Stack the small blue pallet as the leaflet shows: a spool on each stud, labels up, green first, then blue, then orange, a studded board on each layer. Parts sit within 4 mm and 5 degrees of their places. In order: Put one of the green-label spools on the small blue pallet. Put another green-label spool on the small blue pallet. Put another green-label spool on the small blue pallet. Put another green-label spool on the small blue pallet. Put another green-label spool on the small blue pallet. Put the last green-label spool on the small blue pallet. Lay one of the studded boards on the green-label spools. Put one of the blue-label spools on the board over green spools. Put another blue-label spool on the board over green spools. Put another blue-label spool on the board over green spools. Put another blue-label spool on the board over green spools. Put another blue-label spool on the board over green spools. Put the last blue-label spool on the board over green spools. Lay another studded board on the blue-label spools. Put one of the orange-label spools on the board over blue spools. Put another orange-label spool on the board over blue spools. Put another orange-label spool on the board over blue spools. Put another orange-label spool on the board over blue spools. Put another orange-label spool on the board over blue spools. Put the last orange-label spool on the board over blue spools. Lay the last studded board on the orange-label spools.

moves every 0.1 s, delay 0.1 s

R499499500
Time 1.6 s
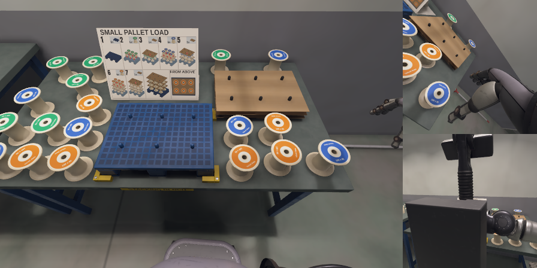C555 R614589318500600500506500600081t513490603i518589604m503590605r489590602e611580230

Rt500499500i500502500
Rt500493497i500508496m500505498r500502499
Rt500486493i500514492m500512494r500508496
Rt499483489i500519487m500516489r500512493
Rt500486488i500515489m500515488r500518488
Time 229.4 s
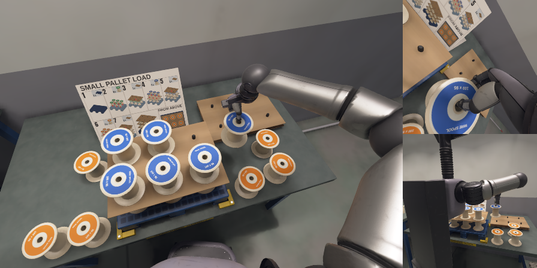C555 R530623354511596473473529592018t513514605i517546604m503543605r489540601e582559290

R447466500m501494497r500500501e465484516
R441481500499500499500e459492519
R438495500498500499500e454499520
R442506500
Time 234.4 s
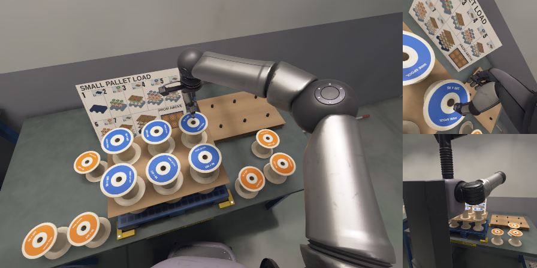C555 R492615355514593467474535590052t513506604i517572606m504571605r489572602e551555302

R500479499t500482498i500516498m500519499r500516499e501493498
R499481499i500512497
R499487499r500506499
hold
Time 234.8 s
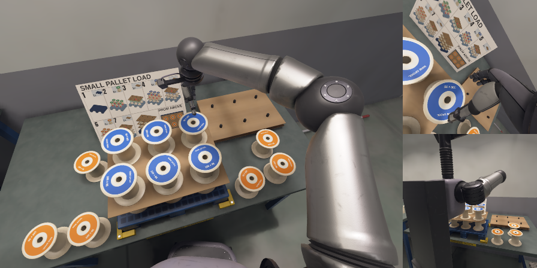C555 R492609355514594468474535590081t513489603i518589604m504591604r489589601e552553301

hold
hold
B500500501
B502495507
B506486519
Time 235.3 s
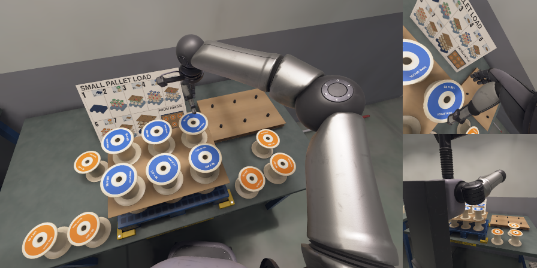C555 R492608355514593467474535590081t513487602i518591603m504591604r489592601e552552301

B511477532
B516469544
B519461555
B522455563
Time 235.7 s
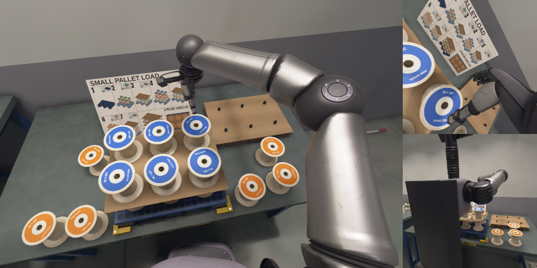C555 R492608355514594468474535590081t513487602i518591603m504591604r489592601e551552300

B525452569
B527450573
B527449574
B526450572
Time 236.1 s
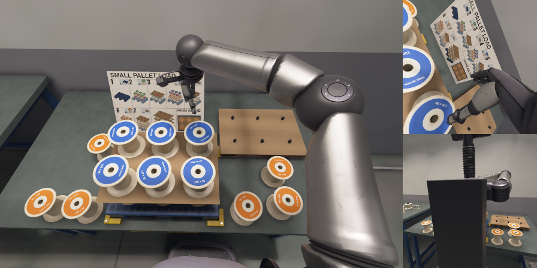C555 R492608355514594468474535590081t513487602i518591603m504591604r489592601e551552299

B524453568
B521458561
B518464552
B514471541
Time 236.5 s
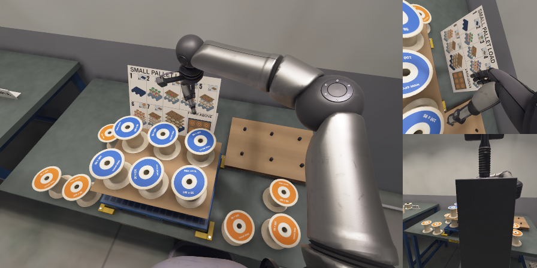C555 R492608355514593467474535590081t513487602i518591603m504591604r489592601e550552299

B510480529
B505489515
hold
hold
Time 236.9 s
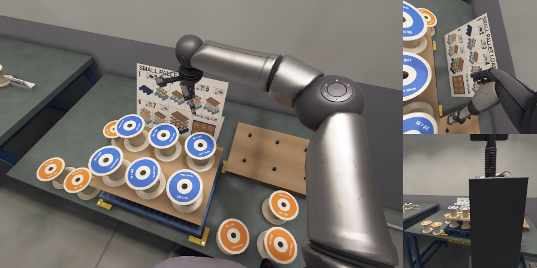C555 R492608354514593467474535590081t513487602i518591603m504591604r489592601e550552300

hold
hold
hold
R507502500500501500500
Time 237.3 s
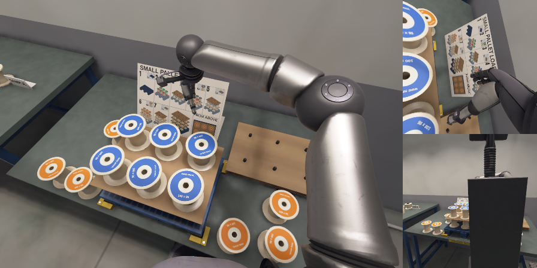C555 R492608355514593467474535590081t513487602i518591603m504591604r489592601e551552301

R515506501
R528511503501503501500
R539516505501505501500
R549520506501507502500e537510492
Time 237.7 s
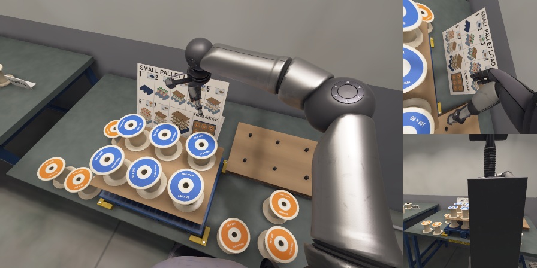C555 R497610356513594468475535590081t513487602i518591603m504591604r489592601e555553301

R554522507501507502500e539513490
R556524507502508502500e539514488
R557524507502509502500e536512486
R557525507502509502500e534514485
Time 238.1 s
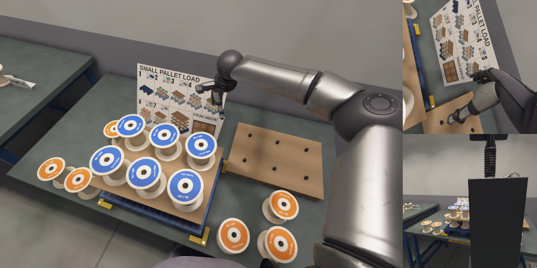C555 R518619359507595468484532593081t513487602i518591603m504591604r489592601e568557297

R557526507502509503500
R557526507503510503500
R557527506503510502500
R556526506503510502500
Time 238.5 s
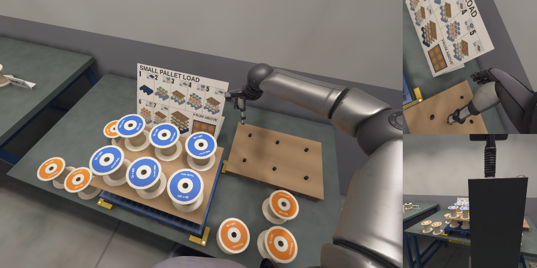C555 R538629362500596471494529595081t513487602i518591603m504591604r489592601e580562292

R556527506502510502500e519518487
R556528507502510502500
R555530506503510502500
R554530506503509502500
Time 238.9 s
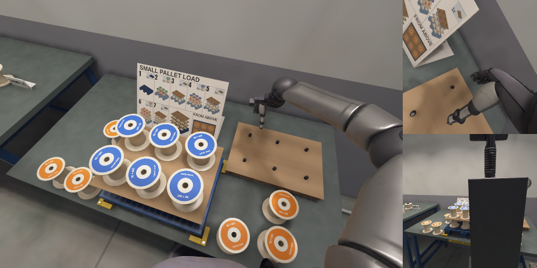C555 R559639365494596473505527596081t513487602i518591603m504591604r489592601e587567288

R553531506503509501500
R552534506503508501500
R548536505503508501500
R540536504502506501500
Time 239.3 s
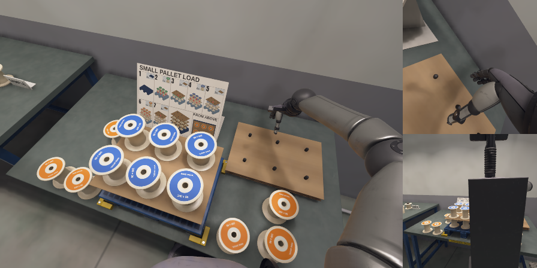C555 R578651368489597477515524596081t513487602i518591603m504591604r489592601e589574286

R531533503502505500500
R518527502
R509521500
R502512500
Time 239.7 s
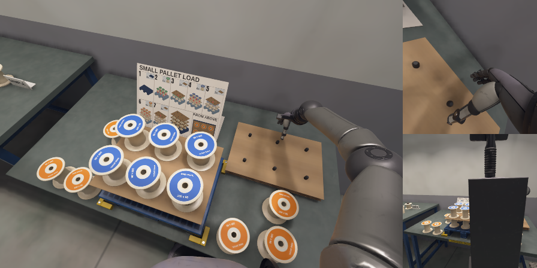C555 R588663369487597480520523595081t513487602i518591603m504591604r489592601e586583287

hold
hold
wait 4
R498498499
hold
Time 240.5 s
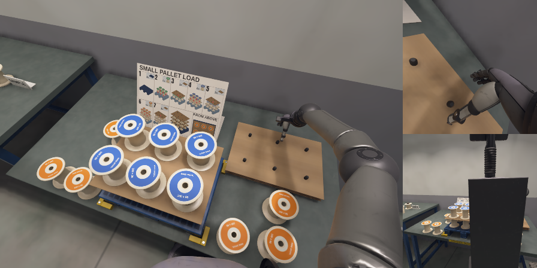C555 R589665369487597480520522595081t513487602i518591603m504591604r489592601e584585288

hold
hold
R499504499
R499510499
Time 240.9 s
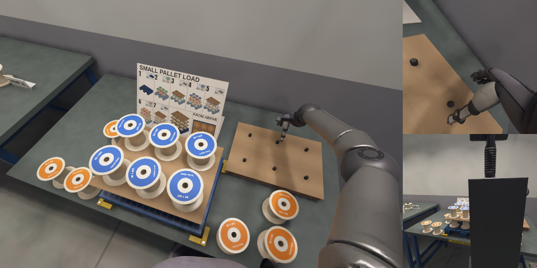C555 R588665369487597480520522595081t513487602i518591603m504591604r489592601e585585288

R498517499
R498520499500500501500
R499521499
R499519498
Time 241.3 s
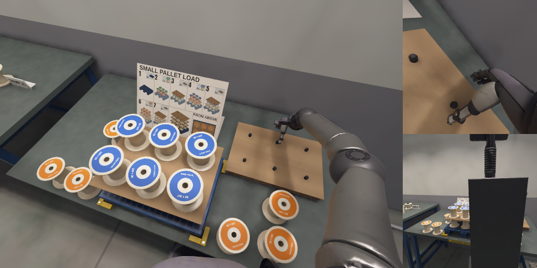C555 R588671369486597480520523595081t513487602i518591603m504591604r489592601e582589289

R499514499
R499509499
hold
hold
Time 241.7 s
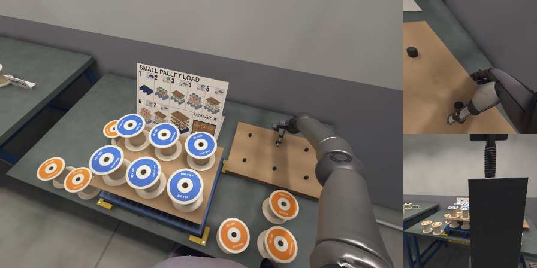C555 R588676369486597480520523595081t513487602i518591603m504591604r489592601e577594290

R500499499
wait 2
R499498499500500499500
R499497499
R500498499
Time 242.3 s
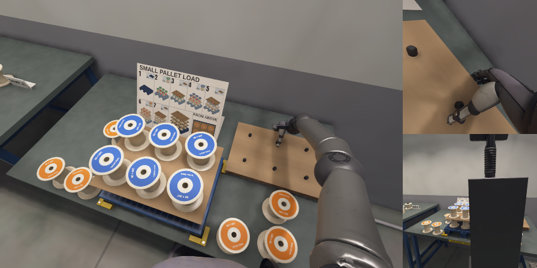C555 R588677369486597480520523595081t513487602i518591603m504591604r489592601e577595290

R500500499
R499501499
hold
hold
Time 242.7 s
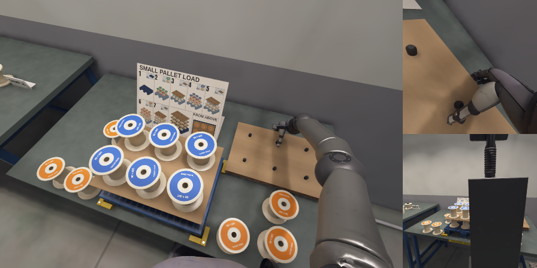C555 R589677369487597480520523595081t513487602i518591603m504591604r489592601e577595290

hold
R499497500500501499500
hold
hold
R499500499
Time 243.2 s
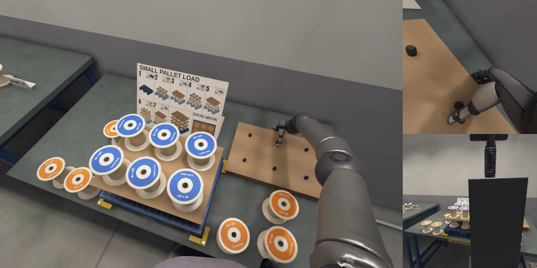C555 R588676369487597480521523595081t513487602i518591603m504591604r489592601e577594290

hold
hold
hold
Rt500504502i500496502m500496501r500496501
Rt500512502i500489502m500488501r500488501
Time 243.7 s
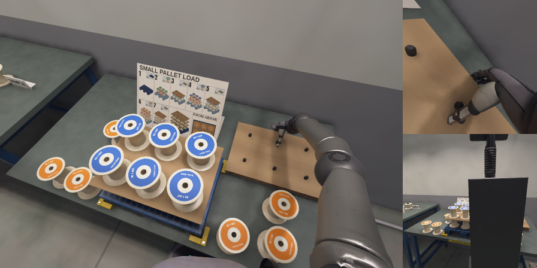C555 R588677369487597480521523595081t513487602i518591603m504591604r489592601e577594290

R499499499i500488502
Rt500510501i500490501m500488500r500487500
Rt500501500i500501500m500488500r500488500
Rt500513501i500494501m500499500r500496500
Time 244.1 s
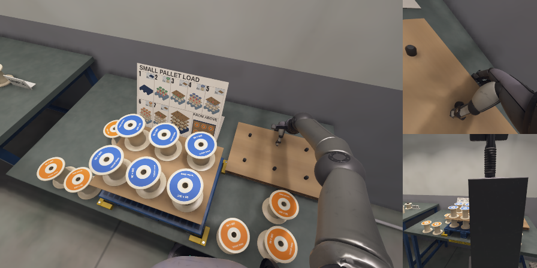C555 R588677369487597480521523595071t513497604i517581605m504579605r489580602e577595290

Rt501526500i500486501m500499500r500498500
Rt501537498i500479501m500497500
Rr501495500
Rt500535496i500477500m500493499r501494500
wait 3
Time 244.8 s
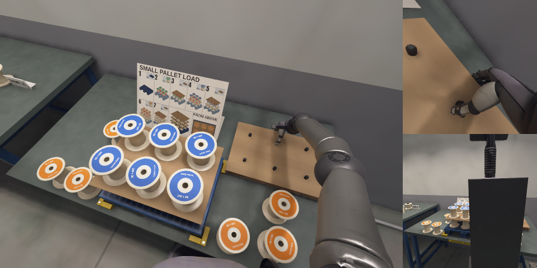C555 R588677369487597479521523595064t514500604i518580605m504573605r490576602e577594290

hold
R500498500500500501500
R500497500499500503500
R500495500498500504500m500496500r500494500
R500493499497501505500
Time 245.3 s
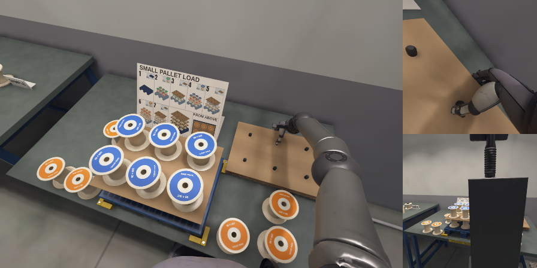C555 R588676369485596478521525595063t514501604i518580605m504573605r490575602e575595291

R499490499497501505500
R499487498
R499490498498500502500t501531491i500478497m500489499r500495500
R500494498t499481502i500508500m500500501r500500501
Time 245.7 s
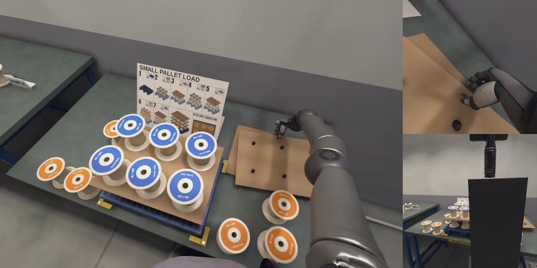C555 R589673369480595476520528594021t514531602i517560605m504569605r490570602e572596292

hold
Rr500501500
Rm500502500
hold
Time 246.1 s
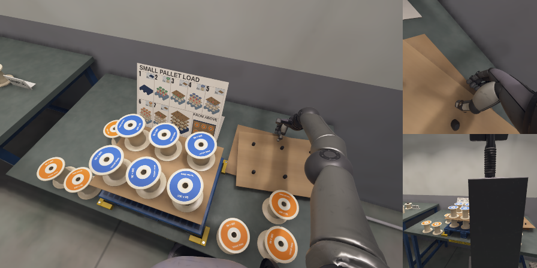C555 R588673369479594475520529593044t513512604i518569606m504569606r490570602e572595293

R499498499t500498500i500501500m500502500r500501500
R499492499t500490500i500510500m500510500r500510500
R499484499t500482499i500518499m500518499r500515500
R499475498501498499500t500480498i500517498m500519499r500519499
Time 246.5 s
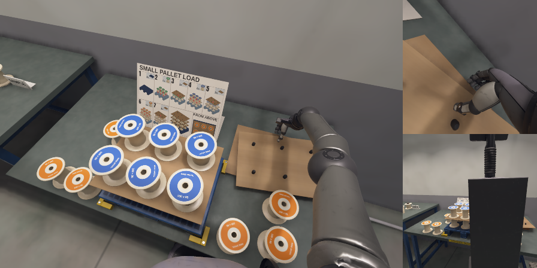C555 R588671369479595475520529593059t512504605i518576606m504575606r490576602e574595292

R499468497502496498500i500512497
R500469491503492497500m500506499r500507499
R502475485504489496500
R503489481504488496500
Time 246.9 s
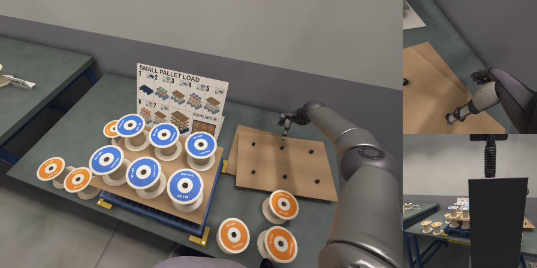C555 R589661367484596476515526595081t512488603i518591603m504591605r490592601e584585288

R504501481504489496500
R502511486
R501513492501497499500
R500510496
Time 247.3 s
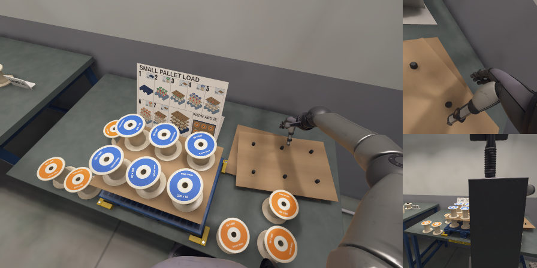C555 R590662362490597479505522598081t512487602i518592603m504592604r490592601e592581282

hold
R499501500
hold
hold
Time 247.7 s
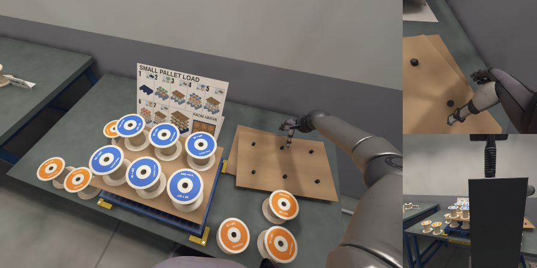C555 R591664361490597479504522598081t512487602i518592603m504592604r490592601e592582282

R499505499
R499511499
R499518500
R499521500
